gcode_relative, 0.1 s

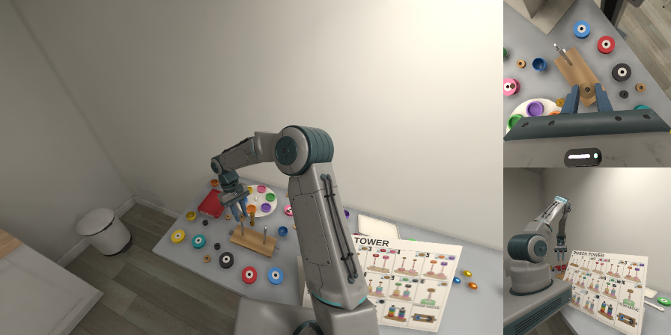R 432 260 159, -33 -32 -89, -70 71 0, 27. Base. Camera 8 162 780, 75 10 -65, 13 -99 0

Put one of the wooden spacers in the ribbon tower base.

G91 G1 X0.0 Y0.3 Z-2.0 A0.0 B0.0 C0.0 S0.5
